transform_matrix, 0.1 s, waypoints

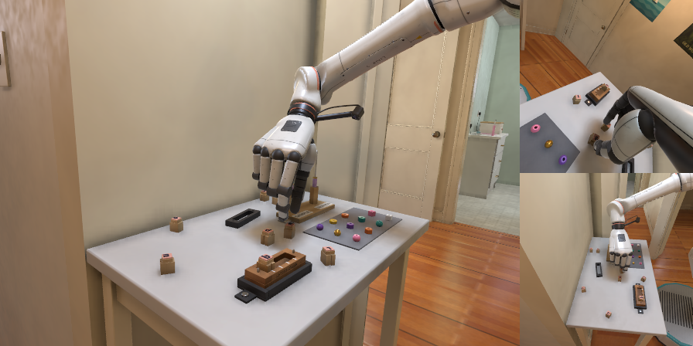R 594 249 65, -1 6 -100, -44 90 6, 23, tips 21 35 177, 22 98 178, 9 62 105, -14 57 94, -30 55 84. Camera 106 703 277, 78 -60 -21, -60 -80 3
matrix: -0.899 -0.438 -0.010 0.594 -0.437 0.897 0.061 0.249 -0.018 0.059 -0.998 0.065; gripper: 0.023; thumb: 0.021 0.035 0.177; index: 0.022 0.098 0.178; middle: 0.009 0.062 0.105; ring: -0.014 0.057 0.094; little: -0.030 0.055 0.084

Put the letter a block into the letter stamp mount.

matrix: -0.876 -0.482 -0.023 0.597 -0.482 0.875 0.049 0.244 -0.004 0.054 -0.999 0.056; gripper: 0.024; index: 0.021 0.096 0.178
